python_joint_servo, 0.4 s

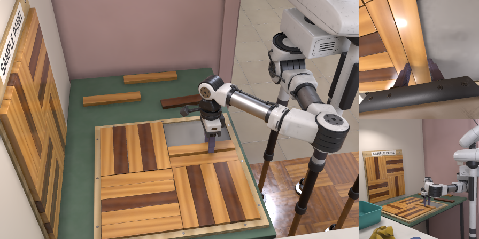R joints -85 94 84 137 -92 -96 -45, 556 120 38, 2 12 -99, -11 -99 -12, 44. Torso joints 537. Base. Camera 904 984 977, -20 -72 -67, -96 27 0
arm.servo_j([-1.490, 1.644, 1.461, 2.394, -1.612, -1.678, -0.791])
arm.gripper.move(0.044)
torso.move(0.537)
base.move(0.000, 0.000, 0.000)

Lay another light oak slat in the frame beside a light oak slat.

arm.servo_j([-1.494, 1.640, 1.468, 2.395, -1.603, -1.675, -0.788])
arm.gripper.move(0.035)
